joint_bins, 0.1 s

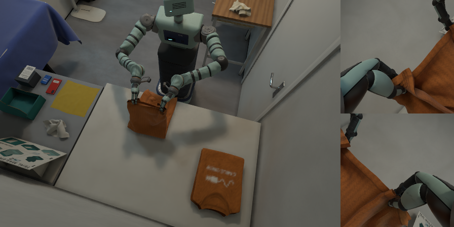R joints 79 38 -38 88 28 -64 70, 748 -87 250, 70 12 -70, 69 12 71, 0, tips 12 30 105, 18 41 105, 3 42 107. L joints 108 53 -86 88 30 -53 107, 750 83 250, 70 -13 -70, -69 13 -71, 0, tips 13 -28 105, 19 -41 105, 7 -40 106. Torso joints 156. Base. Camera 1233 270 1315, -40 -11 -91, -28 96 1

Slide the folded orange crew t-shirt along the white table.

123 127 129 134 123 124 133 0 128 128 128 128 128 128 128 128 128 123 129 131 135 121 121 134 0 128 128 128 128 128 128 128 128 128 128 128 128 128
